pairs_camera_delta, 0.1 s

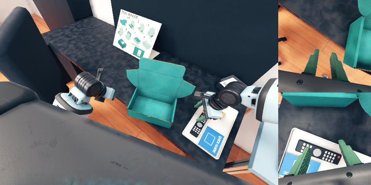R 298 102 599, -16 47 87, 10 -87 49, 62. L -151 19 629, 15 23 96, 94 25 -21, 26. Base. Head 21 53. Camera 1384, 0 -60 -80

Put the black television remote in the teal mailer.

R: position x=+20 y=+2 z=+6 rotation rx=-2.0 ry=-9.0 rz=-17.4 | L: position x=+0 y=+0 z=+0
